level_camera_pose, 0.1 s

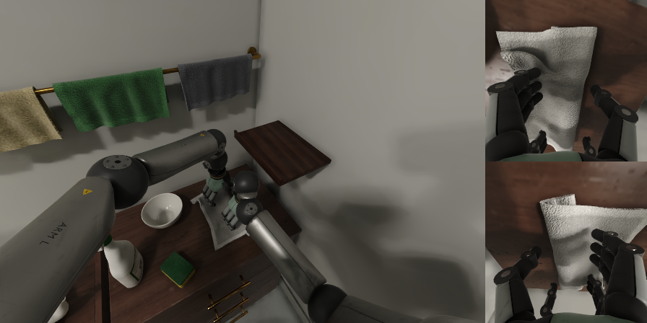R -8 661 425, -8 98 19, -80 5 -60, 79, tips 0 -50 145, 23 48 147, 0 47 147, -23 47 147. L -92 660 526, -2 99 16, 80 -8 59, 79, tips 0 49 145, 23 -47 147, 0 -47 147, -23 -47 147. Base. Head -8 42. Camera 706, 0 67 74, 100 0 0
R498665356492598519420505440079t500500500i500500500m500500500r500500500 L477665382498599516580492559079t500500500i500500500m500500500r500500500 B500500500 E500500

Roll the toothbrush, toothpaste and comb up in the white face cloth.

R498668356492598518420504440080 L477668382498599516580492559079
